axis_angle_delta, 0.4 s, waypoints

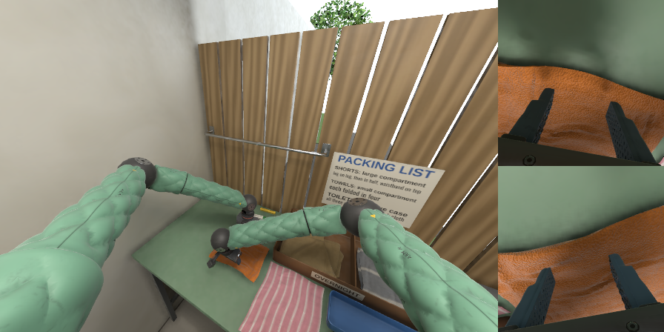R 630 228 50, 28 -8 -96, 29 96 0, 61. L 778 200 52, -13 2 -99, -21 -98 0, 58. Base. Camera 157 27 818, 86 22 -46, 25 -97 0

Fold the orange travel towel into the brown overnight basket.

right position: 0.4 0.5 -0.5; rotation: -0.16 -0.21 0.96 2.6
left position: -0.1 -0.4 -0.5; rotation: -0.04 0.06 -1.00 2.4
